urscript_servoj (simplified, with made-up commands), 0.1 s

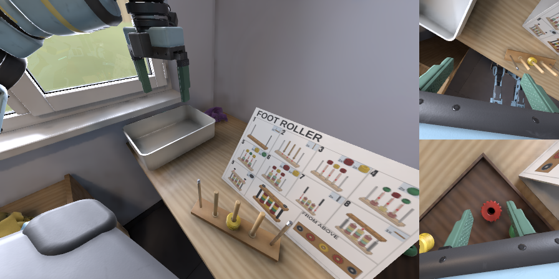R joints 98 75 -70 117 -72 89 -90, 380 -322 824, -27 33 -90, 77 64 0, 56. L joints 163 52 -98 98 -61 110 -130, 458 295 1117, 0 0 -100, 0 -100 0, 110. Torso joints 326. Base. Head 28 39. Camera 215 41 1238, 68 37 -63, 48 -88 0
right: servoj([1.7106, 1.3166, -1.2291, 2.0372, -1.2562, 1.5483, -1.5740])
right: rq_move(126)
left: servoj([2.8476, 0.8998, -1.7073, 1.7045, -1.0649, 1.9226, -2.2746])
left: rq_move(0)
set_torso([0.326])
set_base([0.000, 0.000, 0.0000])
set_head([0.4963, 0.6789])

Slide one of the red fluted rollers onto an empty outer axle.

right: servoj([1.6682, 1.3048, -1.2473, 2.0182, -1.2938, 1.5056, -1.5981])
